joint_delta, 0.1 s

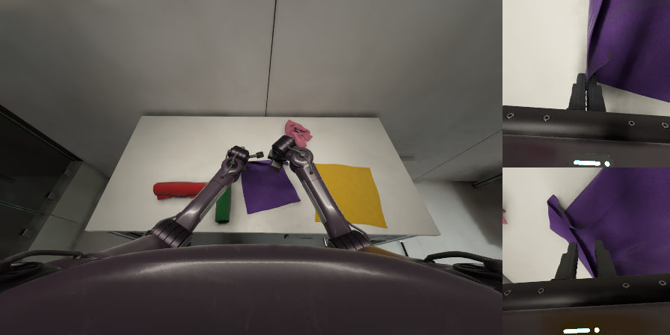R joints 15 6 -19 83 -24 -79 -24, 558 -116 969, 29 -1 -96, -88 40 -27, 22. L joints 20 -1 -32 64 9 -59 -61, 602 47 915, 44 0 -90, -89 -9 -44, 2. Torso joints 946. Base. Head 0 58. Camera 125 0 1642, 53 0 -85, 0 -100 0

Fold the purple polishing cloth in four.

R444481503561529452551500 L510485525485486477504498 B500500500 E500500
